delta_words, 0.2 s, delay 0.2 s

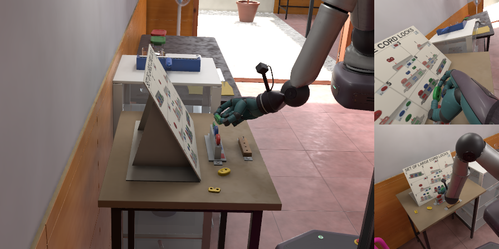R 105 493 1285, -80 55 -25, -24 10 97, 21, tips 17 22 106, 17 72 108, 6 45 66, -10 42 59, -21 41 53. Base. Camera 1373, 2 37 93, 100 -4 0

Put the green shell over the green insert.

R left 5 down 5 away 75 tipnear 8 cw 12 tipleft 11 close 4t500502499i500496499m500500500r500500499l500500500 B500500500
